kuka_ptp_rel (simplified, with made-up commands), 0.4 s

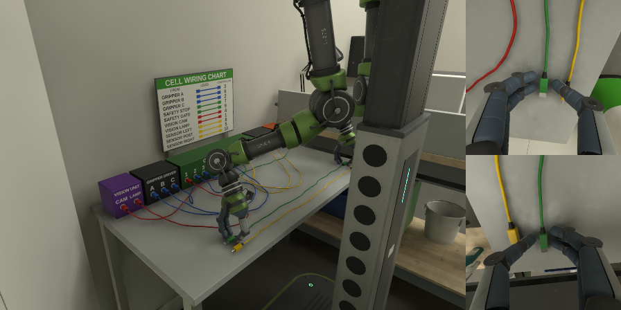R joints 45 -20 89 -28 -93 -42, 174 -384 819, 7 -5 -100, 100 4 7, 23, tips 0 -20 145, 12 19 147, -12 19 147. L joints 45 -22 90 -27 -94 -40, 169 375 819, 7 5 -100, -100 1 -7, 23, tips 0 21 145, 12 -19 147, -12 -19 147. Torso joints 826. Base. Camera -374 913 1397, 65 -66 -38, -72 -70 -2

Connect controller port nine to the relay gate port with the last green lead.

R: PTP_REL {A1 0.00, A2 0.07, A3 -0.07, A4 -0.02, A5 -0.02, A6 0.01}
R: GRIP(17.5)
R: SET_thumb({thumb_x 0.0, thumb_y 3.6, thumb_z 0.5})
R: SET_index({index_x 0.0, index_y -4.8, index_z 0.0})
R: SET_middle({middle_x 0.0, middle_y -4.3, middle_z -0.1})
L: PTP_REL {A1 0.03, A2 0.03, A3 -0.05, A4 -0.03, A5 0.00, A6 -0.02}
L: GRIP(18.0)
L: SET_thumb({thumb_x 0.0, thumb_y -2.9, thumb_z 0.4})
L: SET_index({index_x 0.0, index_y 3.5, index_z 0.1})
L: SET_middle({middle_x 0.0, middle_y 5.1, middle_z 0.1})
